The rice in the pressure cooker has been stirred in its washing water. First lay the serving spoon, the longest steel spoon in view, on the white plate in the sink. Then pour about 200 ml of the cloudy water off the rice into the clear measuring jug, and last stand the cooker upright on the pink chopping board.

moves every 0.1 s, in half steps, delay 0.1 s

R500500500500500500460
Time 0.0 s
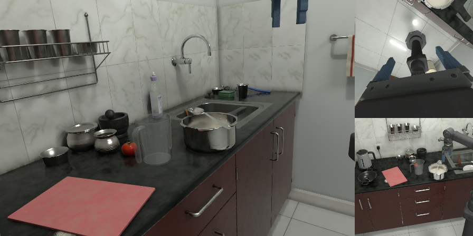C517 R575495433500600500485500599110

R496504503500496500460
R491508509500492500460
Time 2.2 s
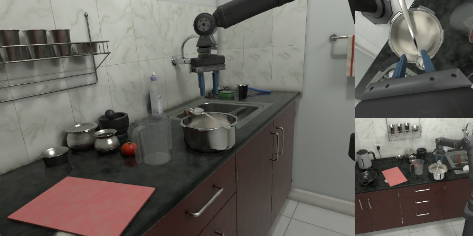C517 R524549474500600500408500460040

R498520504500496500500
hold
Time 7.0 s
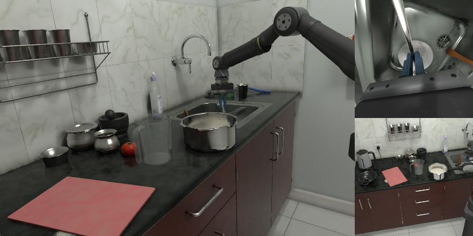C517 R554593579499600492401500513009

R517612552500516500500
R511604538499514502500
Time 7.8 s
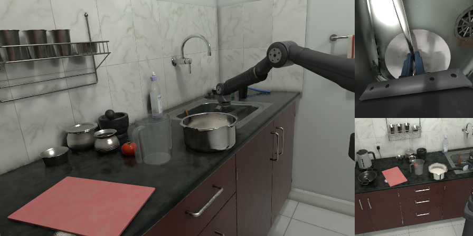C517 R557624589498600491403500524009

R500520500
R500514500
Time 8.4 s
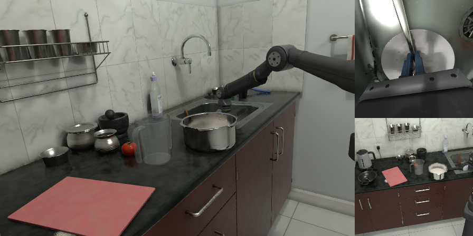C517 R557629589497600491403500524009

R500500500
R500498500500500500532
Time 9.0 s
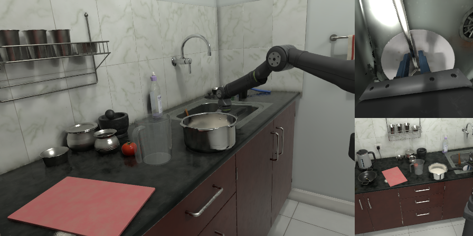C517 R557629589497600491403500524036

hold
hold
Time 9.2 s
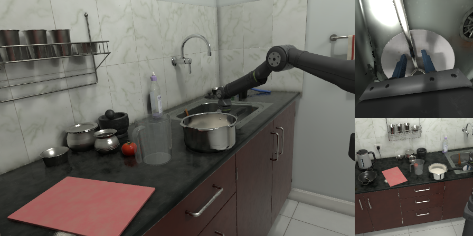C517 R557629589497600491403500524041

hold
R499488497
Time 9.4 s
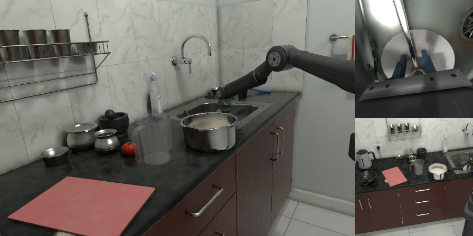C517 R557629589497600491403500524041

R498472495501502498500
R490450481501508498500
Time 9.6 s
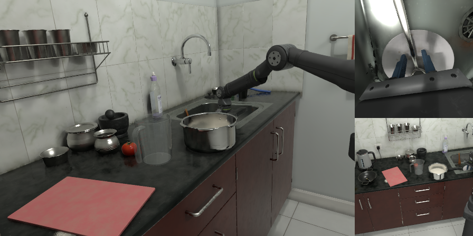C517 R557627589498600491403500524041

R481434463500512500500
R471424439503518499500
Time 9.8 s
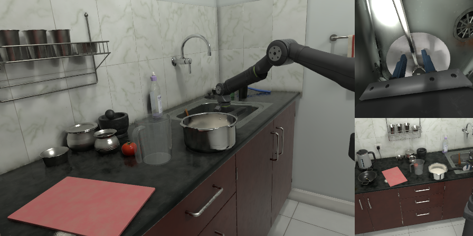C517 R556621586498600491404500528041

R465422422503522499500
R460422410501526498500
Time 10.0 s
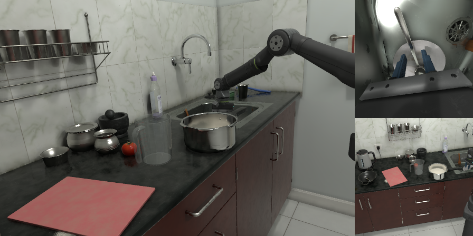C517 R553613579497600493406500535041

R460428410499528497500
R456426408502528496500
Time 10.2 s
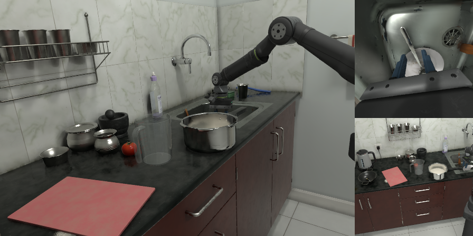C517 R549605569497600493410500544041

R459428412502528496500
R456426408501526498500
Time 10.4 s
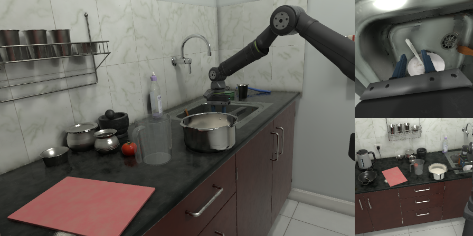C517 R544597560498600495415501553041

R460426410499526497500
R458424409499528497500
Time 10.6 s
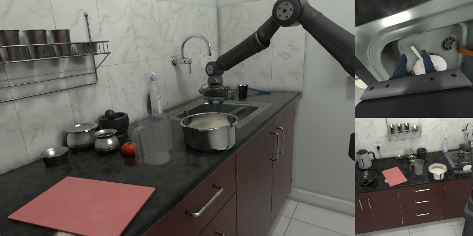C517 R540589550498600496421501561041

R458430409499528497500
R456432404499528497500
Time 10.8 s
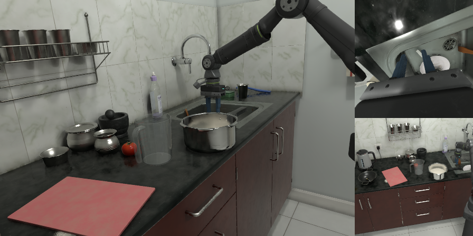C517 R535581540498600496428501569041

R455436401499528497500
R455444398501528498500
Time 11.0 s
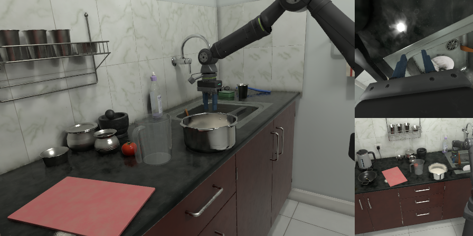C517 R531574530499600496436502577041

R456454399499528497500
R457460398499530497500
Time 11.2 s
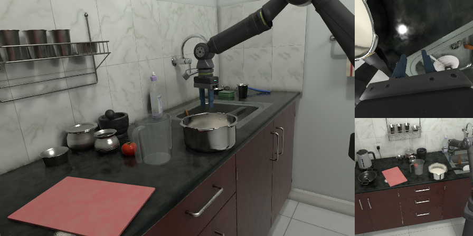C517 R526568519499600497444502583041

R459470403499528497500
R466482416499522497500
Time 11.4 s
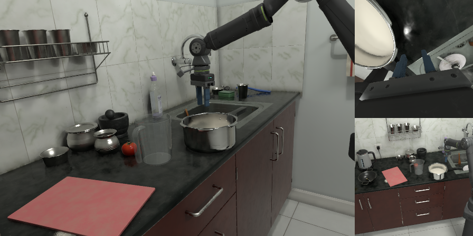C517 R521564505500600497456503590041

R472490430499518497500
R482500454498514499500
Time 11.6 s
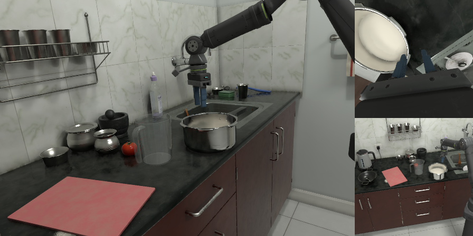C517 R518563499501600497461503592041

R488508471500508500500
R495508488
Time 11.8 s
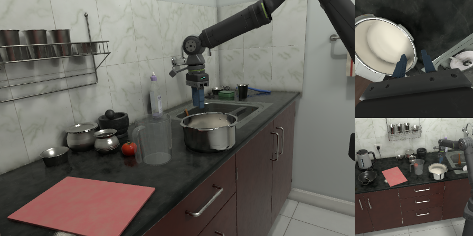C517 R516563495501600497465503594041

hold
R499500502
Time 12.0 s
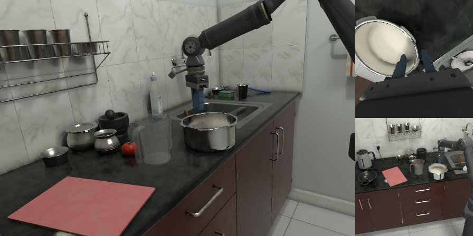C517 R516564494501600497466503594041

hold
hold
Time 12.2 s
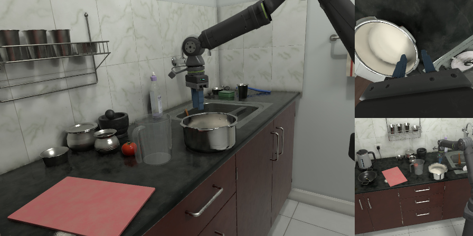C517 R516564494501600497465503594041

hold
R500512500
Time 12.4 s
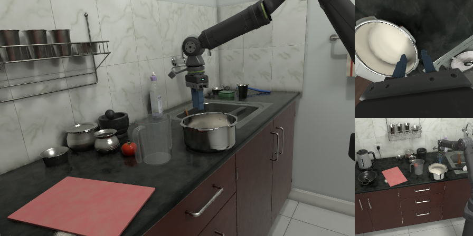C517 R516564494501600497465503594041

R500524500
R500544500
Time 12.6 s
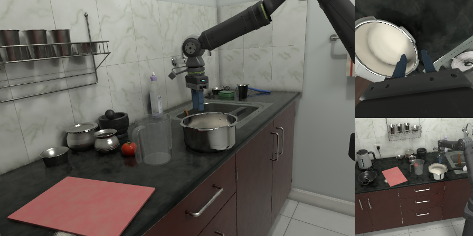C517 R516565494501600497465503594041

R500558500
R500562500
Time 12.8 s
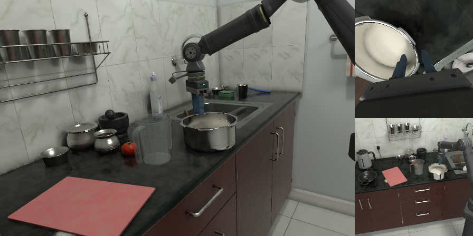C517 R516572494501600497465503594041

R500554500
R500544500
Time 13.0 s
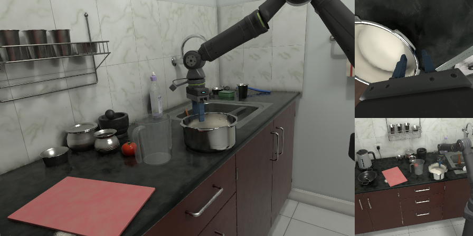C517 R516578494501600497465503594041

R500536500
R500526500
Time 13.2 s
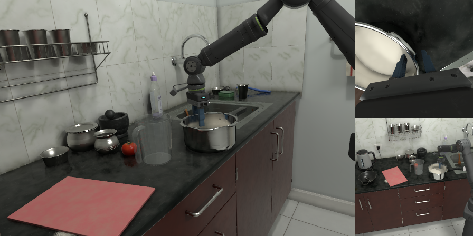C517 R516582494501600497465503594041

R500520500
R500510500
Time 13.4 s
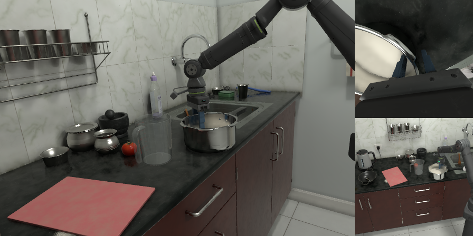C517 R516584494501600497465503594041

hold
hold
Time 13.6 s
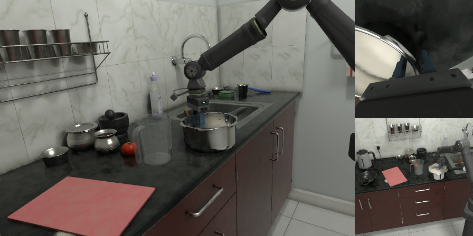C517 R516585494501600497465503594041

R500500500500500500460
hold
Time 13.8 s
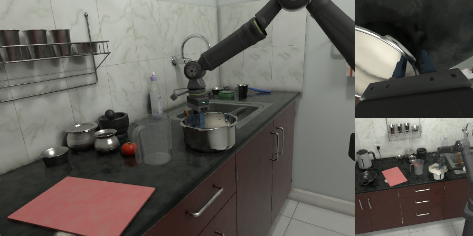C517 R516585494501600497465503594041

hold
hold
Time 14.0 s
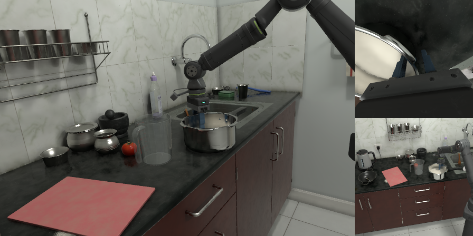C517 R516585494501600497465503594035

hold
hold
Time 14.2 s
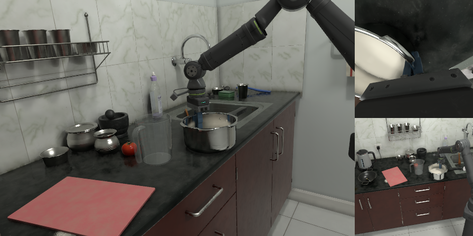C517 R516585494501600497465503594003

hold
hold
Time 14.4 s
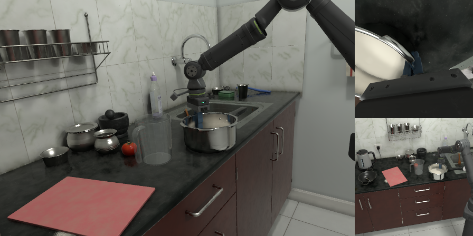C517 R516585494501600497465503594003

R500494500
R500488500
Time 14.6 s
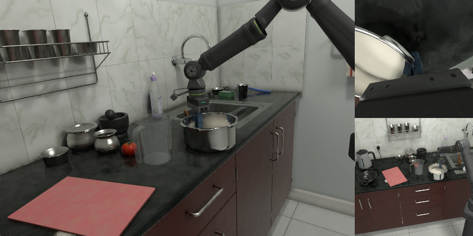C517 R516585494501600497465503594003

R500476500
R500462500
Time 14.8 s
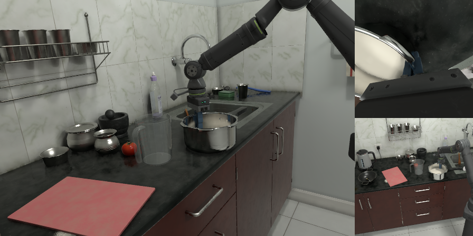C517 R516584494500600499465501594003

R501454498
R500454496
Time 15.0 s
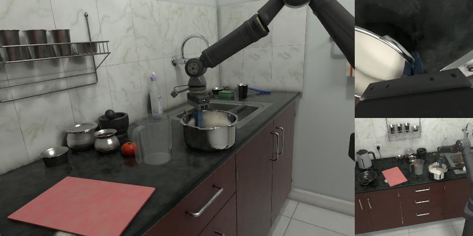C517 R516580494499600501465499594003

R501452498
R501464498
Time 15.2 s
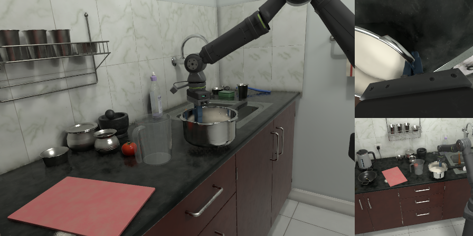C517 R516576494499600501465499594003

R501480498491502495500
hold
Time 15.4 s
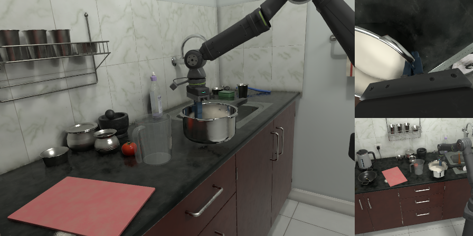C517 R515575494499600501466499594003

R504492497489500494500
R504492497488500493500
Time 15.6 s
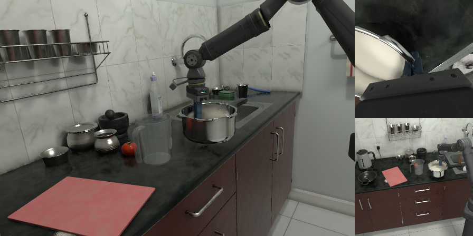C517 R516575494500600500466500594003

R501490498488500493500
R501490498
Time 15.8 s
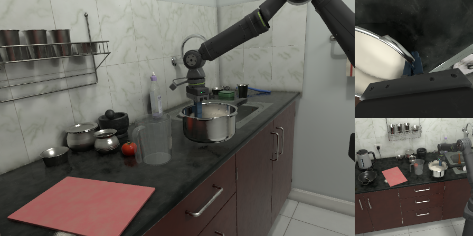C517 R516575494501600498466502594003

hold
R504492497489500494500
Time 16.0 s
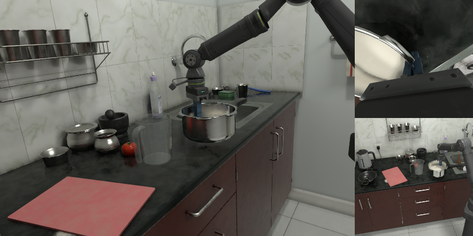C517 R516575494501600498466502594003

hold
R501488498
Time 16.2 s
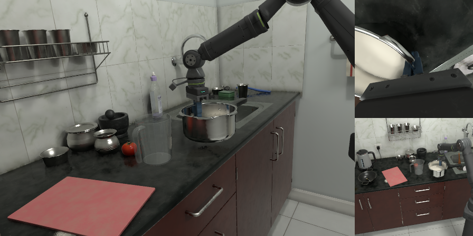C517 R515575494501600497465503594003

R503482499
R501470498
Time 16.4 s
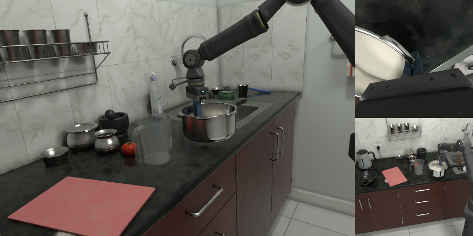C517 R515574494501600497466503594003

R500458500493502496500
R495446504496506498500
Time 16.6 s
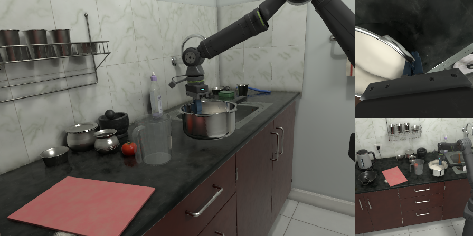C517 R515571494501600497466503594003

R490434510498508499500
R481422515503510499500
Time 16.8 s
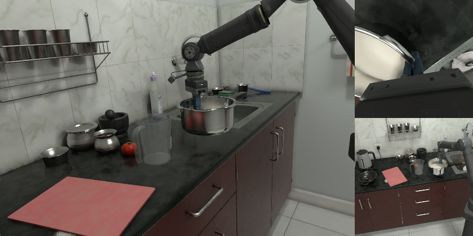C517 R515566495500600499468501595003

R476416519504512500500
R469406520509516500500
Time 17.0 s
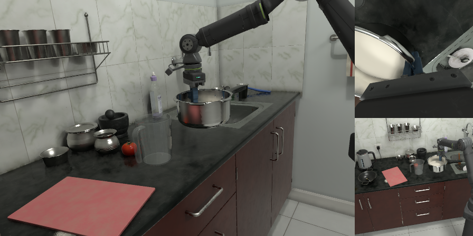C517 R512559497500600504472496596003

R465400520511518501500
R457400516511520501500
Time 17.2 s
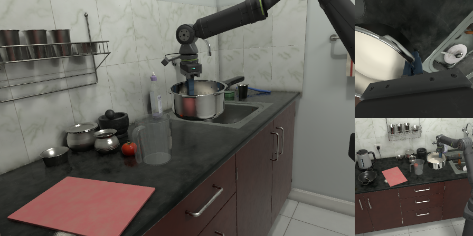C517 R507547500499599512480488597003

R454408514511522501500
R447422506510524499500
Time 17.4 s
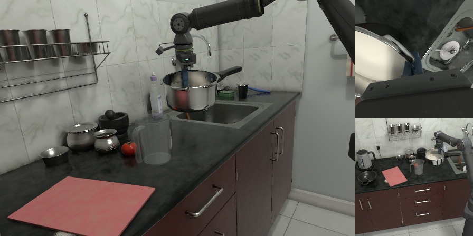C517 R502537502499598519489481598003

R447440497509522500500
R446456494509522500500
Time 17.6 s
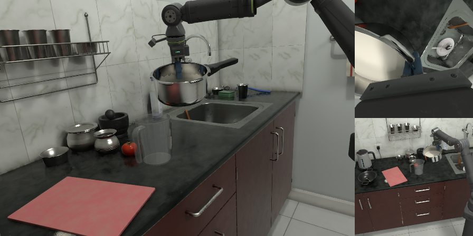C517 R496531503501597525498475597003

R448462488512520499500
R452472483510518499500
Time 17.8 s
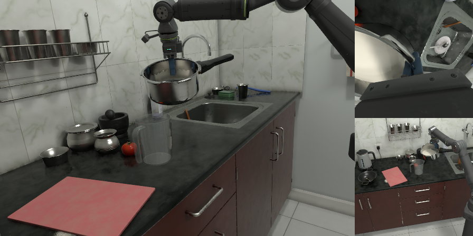C517 R492529502503595530504470595003

R463474480510512499500
R475476482507508499500
